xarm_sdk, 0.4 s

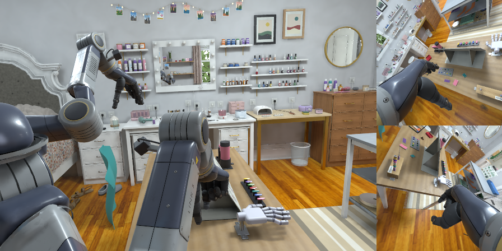R 404 -303 293, 0 0 -100, 94 34 0, 27, tips 15 18 124, 15 76 125, 7 44 74, -10 40 66, -21 39 60. L 568 168 486, 0 0 -100, -100 0 0, 96, tips 15 12 123, 21 -106 124, 4 -106 125, -13 -107 122, -28 -104 102. Base. Camera 13 -621 595, 73 65 -21, 66 -75 -5
right.set_servo_cartesian([403.7, -303.2, 292.8, -179.9, 0.1, 109.9])
right.set_gripper_position(235)
right.move_thumb(14.7, 18.2, 124.2)
right.move_index(15.1, 75.6, 125.3)
right.move_middle(6.6, 43.9, 74.5)
right.move_ring(-9.9, 40.1, 65.8)
right.move_little(-21.5, 38.9, 59.8)
left.set_servo_cartesian([568.3, 168.0, 486.1, 179.9, 0.2, -90.0])
left.set_gripper_position(850)
left.move_thumb(15.1, 12.0, 123.1)
left.move_index(21.1, -105.7, 124.2)
left.move_middle(4.0, -106.2, 125.3)
left.move_ring(-12.5, -106.9, 121.5)
left.move_little(-28.1, -104.4, 102.2)
base.move(0.0, 0.0, 0.0)

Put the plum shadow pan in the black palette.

right.set_servo_cartesian([404.3, -303.0, 292.6, -179.8, 0.1, 109.9])
right.set_gripper_position(238)
right.move_thumb(14.8, 18.0, 124.2)
right.move_index(15.1, 75.1, 125.3)
right.move_middle(6.6, 43.9, 74.1)
right.move_ring(-9.9, 40.2, 65.8)
right.move_little(-21.1, 39.3, 59.5)
left.set_servo_cartesian([568.8, 168.2, 485.8, 179.9, 0.2, -90.0])
base.move(-5.3, 75.6, -4.8)
